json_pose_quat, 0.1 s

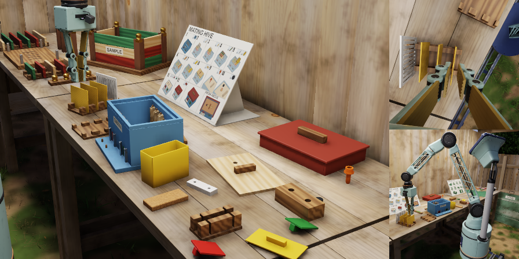R 650 41 137, -6 -1 -100, -95 32 6, 16. Base. Camera -807 -1092 634, 84 39 -37, 42 -91 0
{"arm": {"position": [0.650, 0.041, 0.137], "rotation": [0.028, 0.582, -0.812, -0.016], "gripper": 0.016}, "base": [0.000, 0.000, 0.000]}

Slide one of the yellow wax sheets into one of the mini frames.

{"arm": {"position": [0.651, 0.042, 0.137], "rotation": [0.018, 0.580, -0.814, -0.023]}}
